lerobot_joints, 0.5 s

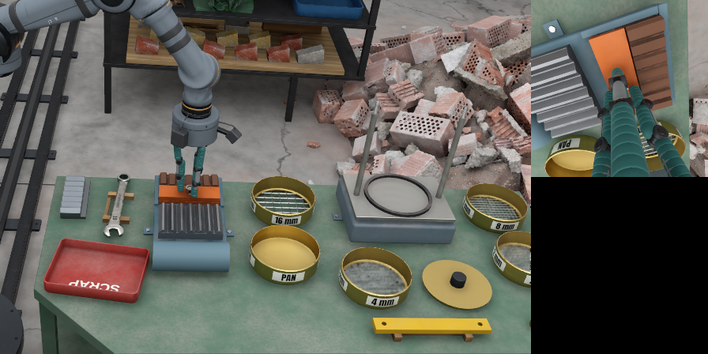R joints -5 14 54 87 -11 45 133, 635 -55 819, -1 1 -100, -43 90 1, 26. Torso joints 758. Camera 544 -1446 1842, 15 81 -57, 99 -10 12
{"j1.pos": -4.7, "j2.pos": 14.1, "j3.pos": 54.2, "j4.pos": 87.3, "j5.pos": -11.4, "j6.pos": 45.3, "j7.pos": 132.8, "grip.pos": 20, "t1.pos": 758.2}

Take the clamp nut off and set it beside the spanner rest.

{"j1.pos": -4.7, "j2.pos": 14.1, "j3.pos": 54.2, "j4.pos": 87.3, "j5.pos": -11.4, "j6.pos": 45.3, "j7.pos": 132.9, "grip.pos": 11, "t1.pos": 758.2}
